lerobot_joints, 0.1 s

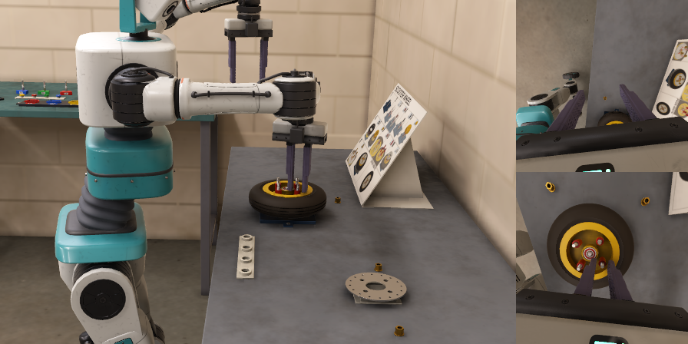R joints 91 13 -95 88 92 -85 12, 454 -7 936, 0 0 -100, 89 -46 0, 25. L joints 135 64 -109 105 -66 106 -45, 390 336 1151, 0 0 -100, 100 6 0, 76. Torso joints 390. Base. Camera -3 -1583 1486, 21 93 -30, 98 -21 2
{"right_j1.pos": 91.5, "right_j2.pos": 12.8, "right_j3.pos": -95.5, "right_j4.pos": 87.9, "right_j5.pos": 91.6, "right_j6.pos": -84.9, "right_j7.pos": 12.1, "right_grip.pos": 19, "left_j1.pos": 135.1, "left_j2.pos": 63.8, "left_j3.pos": -109.1, "left_j4.pos": 104.8, "left_j5.pos": -65.6, "left_j6.pos": 106.1, "left_j7.pos": -45.5, "left_grip.pos": 59, "t1.pos": 390.2, "forward.pos": 0.0, "left.pos": 0.0, "turn_left.pos": 0.0}

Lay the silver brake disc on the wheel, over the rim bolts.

{"right_j1.pos": 95.4, "right_j2.pos": 15.3, "right_j3.pos": -94.0, "right_j4.pos": 89.6, "right_j5.pos": 95.1, "right_j6.pos": -87.3, "right_j7.pos": 11.1, "right_grip.pos": 51, "left_j1.pos": 135.1, "left_j2.pos": 63.7, "left_j3.pos": -109.1, "left_j4.pos": 104.8, "left_j5.pos": -65.6, "left_j6.pos": 106.1, "left_j7.pos": -45.4, "left_grip.pos": 59, "t1.pos": 390.1, "forward.pos": 0.0, "left.pos": 0.1, "turn_left.pos": 0.0}
